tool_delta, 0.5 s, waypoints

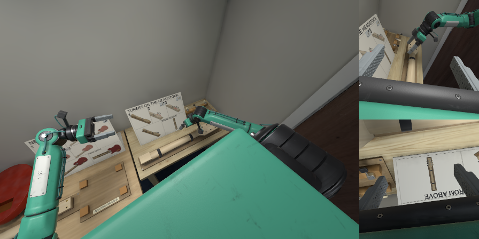R 57 700 508, -28 91 29, -82 -8 -56, 110. L -318 448 329, 89 14 43, 44 -14 -89, 110. Base. Camera 1703, 0 78 62, 100 0 0

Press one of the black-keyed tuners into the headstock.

R498500501500499500500 L499498499500500500500 B548445476
